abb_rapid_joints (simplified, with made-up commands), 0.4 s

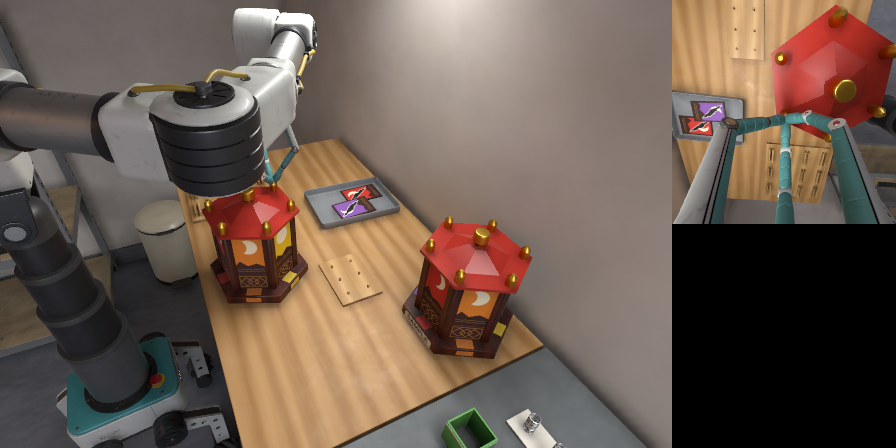R joints 88 44 -85 102 -92 93 87, 487 -131 218, 1 1 -100, -87 50 -1, 0, tips 0 -3 199, 6 5 199, -4 5 200. Torso joints 432. Camera 254 -837 674, 38 68 -63, 88 -48 1
MoveAbsJ [87.7,44.1,-85.1,101.7,-91.9,92.8,87.5], v10, fine, tool0;
g_MoveTo 0.0;
Set_thumb [0.0,-3.4,198.6];
Set_index [5.9,4.6,199.3];
Set_middle [-4.2,5.5,199.9];
Set_torso [432.2];

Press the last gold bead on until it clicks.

MoveAbsJ [88.3,44.0,-84.7,101.4,-91.0,93.9,87.3], v10, fine, tool0;
Set_thumb [0.0,5.2,196.8];
Set_index [-2.6,-0.9,196.1];
Set_middle [5.3,-2.5,195.4];
Set_torso [431.3];
